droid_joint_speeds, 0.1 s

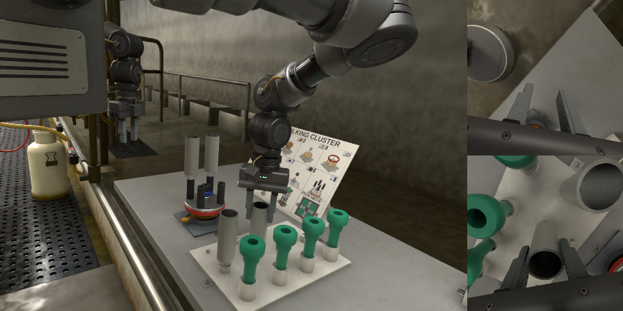R joints 87 32 -122 103 -58 -9 -43, 472 -254 125, 0 0 -100, -37 93 0, 41. L joints 96 34 -116 105 -67 -1 76, 500 260 214, 0 0 -100, 99 11 0, 35. Torso joints 894. Base. Camera -111 -530 460, 81 51 -29, 55 -83 7

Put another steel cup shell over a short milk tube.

[0.00, 0.00, 0.00, 0.00, 0.00, 0.00, 0.00, 0.71, 0.00, 0.00, 0.00, 0.00, 0.00, 0.00, 0.00, 0.68, 0.000, 0.000, 0.000, 0.00]
